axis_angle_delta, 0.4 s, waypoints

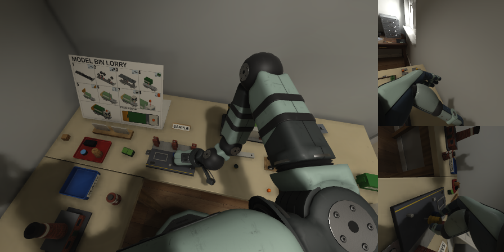R 381 -79 897, 46 -11 -88, 26 97 2, 7, tips 13 25 104, 13 50 105, 6 38 53, -9 35 47. L 361 451 1242, 66 55 -51, 72 -65 24, 81, tips 13 10 103, 18 -89 104, 3 -89 105, -11 -90 102. Base. Head -18 57. Camera 120 -22 1564, 51 -17 -84, -31 -95 0

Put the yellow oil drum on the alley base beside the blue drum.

right position: 0.3 0.1 -0.6; rotation: -0.80 0.26 -0.54 0.5; gripper: 0.0; thumb: 0.1 0.9 -0.3; index: 0.1 -0.9 -0.3; middle: 0.0 0.0 0.0; ring: 0.0 0.0 0.1
left position: 0.0 0.0 0.0; rotation: 0.13 -0.96 0.24 0.1
base: 0.0 0.0 0.0
head: 0.7 0.0
